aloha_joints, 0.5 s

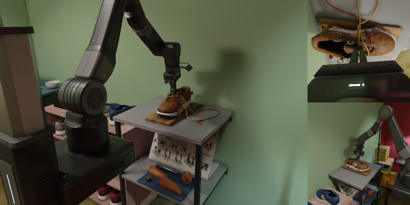R joints -2 40 87 2 45 81, 587 -45 913, 13 3 -99, -98 -17 -14, 5. Torso joints 451. Base. Camera -422 -623 1253, 78 54 -32, 57 -82 -3
[-0.029, 0.698, 1.517, 0.030, 0.791, 1.405, 0.05, 0.451, 0.000, 0.000, 0.000]

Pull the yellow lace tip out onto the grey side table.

[-0.015, 0.690, 1.497, 0.031, 0.821, 1.394, 0.00, 0.451, 0.000, 0.000, 0.000]
